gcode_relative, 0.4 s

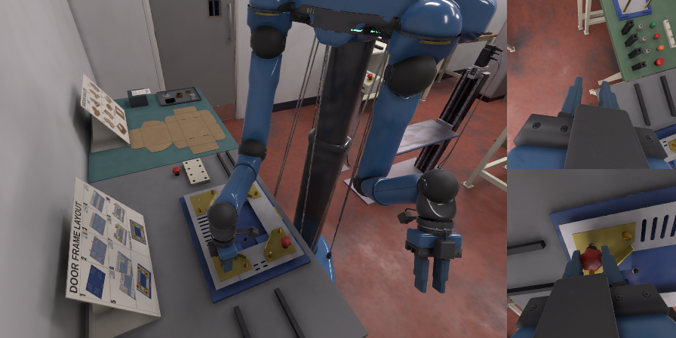R 537 -40 86, 0 0 -100, -51 -86 0, 33. L 395 446 285, 48 33 -81, 57 -82 0, 30. Base. Camera 874 281 861, -64 -43 -64, -58 81 3

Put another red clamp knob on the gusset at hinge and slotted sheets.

T1 G91 G1 X-0.9 Y-0.6 Z-8.1 A0.0 B0.0 C0.0 S23.0
